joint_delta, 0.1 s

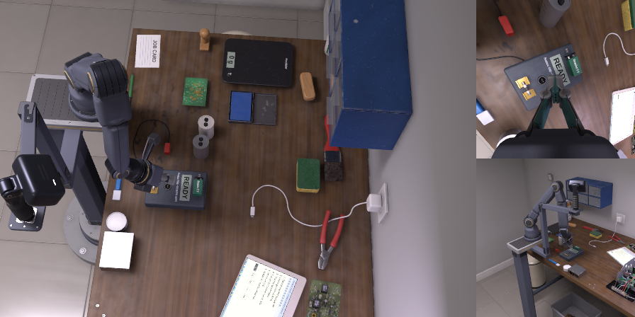R joints 53 36 -13 141 -96 -40 141, 326 -174 91, 47 26 -85, 86 -33 38, 0. Camera 508 -878 1680, 0 44 -90, 100 6 3

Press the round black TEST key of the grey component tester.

R499530498505545497446501
